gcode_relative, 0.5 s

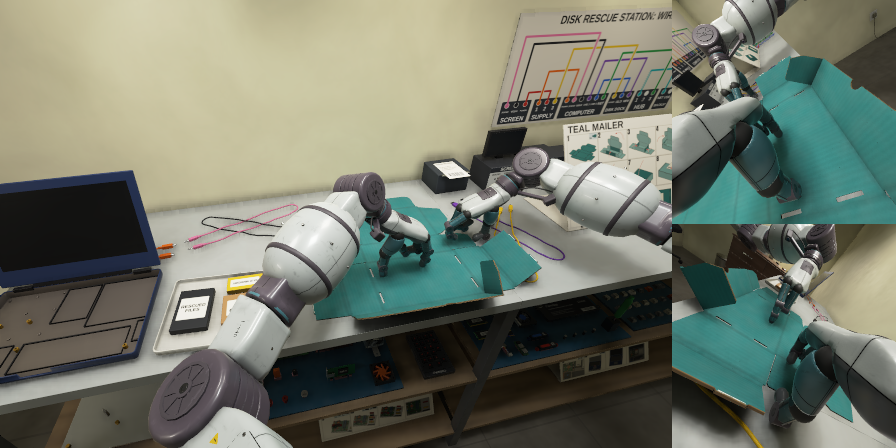R 880 -159 7, 1 20 -98, 2 98 20, 30, tips 24 22 134, 25 91 135, 9 55 93. L 802 45 22, 1 -1 -100, -9 100 -1, 59, tips 21 -3 153, 21 -110 155, 8 -54 93. Base. Camera 248 326 586, 80 -16 -58, -21 -98 -2

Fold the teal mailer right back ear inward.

T1 G91 G1 X0.0 Y9.4 Z39.7 A2.6 B0.2 C-0.1 S15.1
T1 M100 (thumb) 0.3 1.8 -1.9
T2 G91 G1 X0.0 Y0.0 Z0.0 A0.0 B0.0 C0.0 S60.6
T2 M100 (thumb) -0.3 -1.3 0.7
T2 M100 (index) -0.7 -1.0 -0.5
M100 (base) 0.0 0.0 0.1
